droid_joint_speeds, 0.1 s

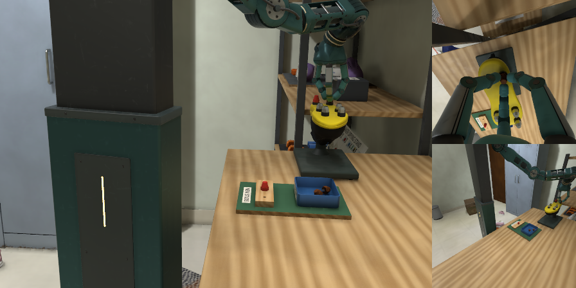R joints 49 48 49 39 -103 77, 485 -367 1013, 7 -7 -100, -52 -85 3, 14, tips 0 -16 153, 13 8 153, -13 7 152. Torso joints 814. Base. Camera -880 -432 1207, 93 28 -25, 29 -96 1

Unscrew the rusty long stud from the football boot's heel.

[-0.02, -0.58, 1.08, -0.18, 0.93, 1.86, 0.88, 0.000, 0.000, 0.000, 0.000, 0.000, 0.000, 0.000, 0.000, 0.000, 0.000, 0.000, 0.000, 0.00]
